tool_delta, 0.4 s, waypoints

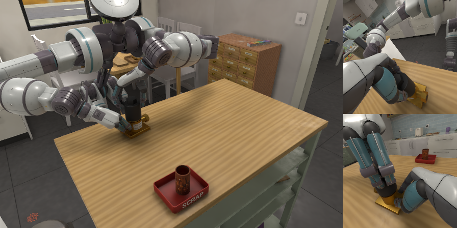R -213 569 839, 39 77 51, 79 0 -61, 6, tips 25 40 152, 23 79 154, 9 55 79. L -176 476 871, -1 100 0, 100 1 -1, 59, tips 22 -19 153, 30 -99 155, 5 -96 155. Camera 1463, -1 52 85, 100 3 0

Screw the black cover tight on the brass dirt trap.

R500497500503500498494t501530487i507465485m500500500 L502500500500500500486t502461490i499530494m501517496
